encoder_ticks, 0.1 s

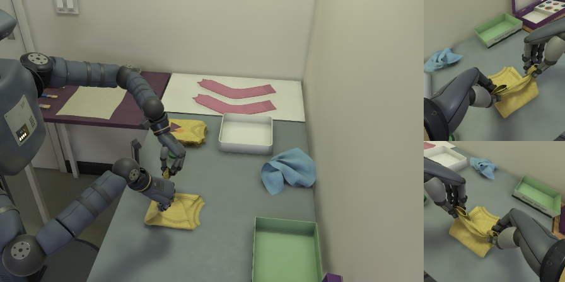R joints 60 37 -62 104 59 -71 56, 547 -68 123, -21 33 -92, 97 18 -16, 2, tips 15 36 126, 19 53 126, 3 53 127, -13 48 122, -28 49 109. L joints 67 37 -71 102 61 -66 61, 548 49 123, -21 -32 -92, -97 19 16, 0, tips 15 -37 126, 20 -53 126, 5 -51 127, -13 -47 122, -28 -49 109. Torso joints 678. Base. Camera 802 -962 1042, -8 79 -60, 99 11 1
2726,2473,1348,3227,2722,1243,2686,2,15,36,126,19,53,126,3,53,127,-13,48,122,-28,49,109,2810,2465,1235,3214,2742,1295,2742,0,15,-37,126,20,-53,126,5,-51,127,-13,-47,122,-28,-49,109,678,0,0,2048

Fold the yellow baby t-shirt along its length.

2700,2508,1349,3321,2662,1252,2738,0,17,62,115,20,40,121,5,44,123,-13,48,122,-28,49,109,2800,2501,1224,3307,2676,1302,2801,0,17,-63,116,20,-39,121,5,-42,123,-13,-47,122,-27,-49,109,679,0,0,2048
